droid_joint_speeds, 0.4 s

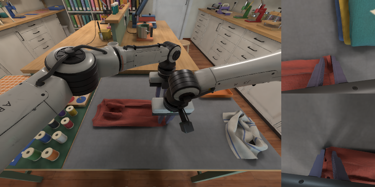R joints 106 32 -111 124 -97 72 -89, 392 -103 836, 20 0 -98, -1 100 0, 22. L joints 94 -16 -104 44 106 -84 -122, 503 -103 836, -5 0 -100, 1 -100 0, 22. Torso joints 287. Base. Head 0 46. Camera 150 0 1257, 70 0 -72, 0 -100 0

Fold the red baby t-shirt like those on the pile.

[-0.01, -0.04, 0.01, -0.03, 0.02, 0.01, 0.02, 0.89, 0.01, 0.04, 0.00, 0.07, -0.01, 0.01, 0.03, 0.90, 0.000, 0.000, 0.000, 0.000, 0.00, 0.00]
